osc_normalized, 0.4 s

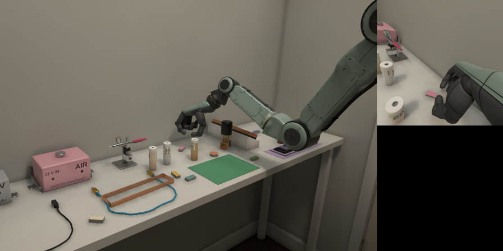R 717 -36 840, 2 27 -96, 99 9 5, 12, tips 22 34 129, 24 78 130, 8 53 89, -13 48 80. Base. Camera 14 966 1280, 55 -78 -31, -81 -58 3

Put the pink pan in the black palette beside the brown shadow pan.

[0.093, 0.061, -0.112, 0.090, 0.046, 0.173, 0.80, 0.000, 0.000, 0.000, 0.000, 0.000, 0.000, 0.000, 0.000, 0.000, 0.000, 0.000, 0.000, 0.000, 0.000, 0.000]
